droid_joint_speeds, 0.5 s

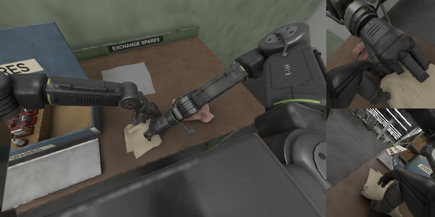R joints 97 48 -138 133 42 -6 19, 296 -53 28, 0 24 -97, -1 97 24, 41, tips 12 12 104, 20 65 105, 5 67 105, -8 35 52, -17 33 49. L joints 93 14 -116 108 83 -42 5, 376 -55 29, -1 24 -97, 0 97 24, 41, tips 12 -13 104, 20 -67 105, 5 -66 105, -8 -34 52, -17 -33 49. Torso joints 687. Base. Head -20 58. Camera 118 -25 542, 50 -18 -85, -34 -94 0

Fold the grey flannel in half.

[0.16, -0.04, -0.07, 0.07, 0.08, -0.06, 0.04, 0.49, -0.001, 0.004, -0.001, 0.000, -0.002, 0.000, 0.000, 0.000, 0.000, 0.000, -0.002, 0.002, 0.000, 0.000, 0.000, 0.01, 0.05, 0.04, 0.04, 0.00, 0.04, 0.00, 0.49, 0.000, -0.003, 0.001, 0.001, 0.003, 0.001, 0.000, 0.000, 0.000, 0.000, 0.001, 0.004, 0.000, 0.000, 0.000, 0.000, 0.000, 0.000, 0.000, 0.00, 0.00]
